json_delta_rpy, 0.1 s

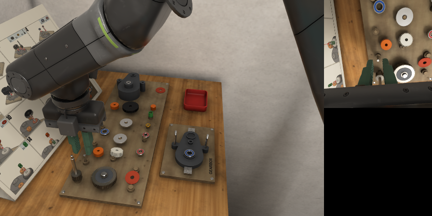R 575 259 51, 0 0 -100, -67 -75 0, 18. Camera 128 360 498, 65 -45 -61, -56 -83 2

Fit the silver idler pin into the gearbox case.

{"arm": {"position": {"x": -0.5, "y": 0.5, "z": -3.9}}}
